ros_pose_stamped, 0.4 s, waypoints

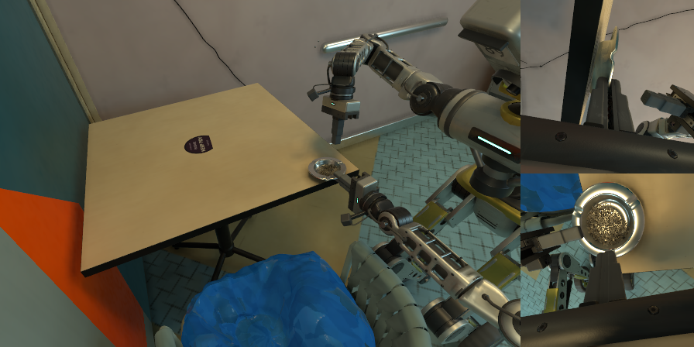R 310 -296 852, 18 20 -96, 2 -98 -20, 0. L 340 -229 773, 7 -100 -3, 1 -3 100, 2. Camera 776 305 1343, -26 -73 -63, -91 40 -8
right_pose: {position: {x: 0.3100, y: -0.2958, z: 0.8523}, orientation: {x: -0.991, y: 0.001, z: -0.088, w: 0.103}}
right_gripper: {position: 0.0000}
left_pose: {position: {x: 0.3401, y: -0.2286, z: 0.7730}, orientation: {x: 0.719, y: 0.027, z: 0.023, w: 0.694}}
left_gripper: {position: 0.0023}

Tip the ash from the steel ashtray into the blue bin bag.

right_pose: {position: {x: 0.3101, y: -0.2961, z: 0.8525}, orientation: {x: -0.991, y: 0.001, z: -0.088, w: 0.102}}
left_pose: {position: {x: 0.3403, y: -0.2281, z: 0.7752}, orientation: {x: 0.720, y: 0.023, z: 0.025, w: 0.694}}
left_gripper: {position: 0.0000}
